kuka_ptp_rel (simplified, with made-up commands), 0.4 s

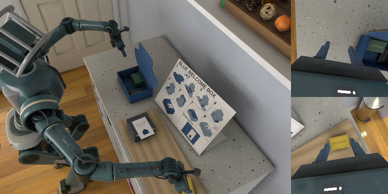R joints 91 74 -95 55 93 -60 -3, 523 -665 80, 43 -13 -89, -27 -96 1, 65. L joints 87 43 -78 89 -103 90 -135, 563 227 123, 26 0 -97, 0 -100 0, 60. Torso joints 263. Base. Camera 211 -922 1093, 26 59 -77, 91 -41 0

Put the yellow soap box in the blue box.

R: PTP_REL {A1 -2.03, A2 -0.67, A3 -2.98, A4 -0.54, A5 2.51, A6 4.35, A7 -0.14}
R: GRIP(98.4)
L: PTP_REL {A1 -0.14, A2 0.03, A3 -0.06, A4 0.04, A5 -0.09, A6 -0.16, A7 0.02}
SET_torso({t1 1.4})
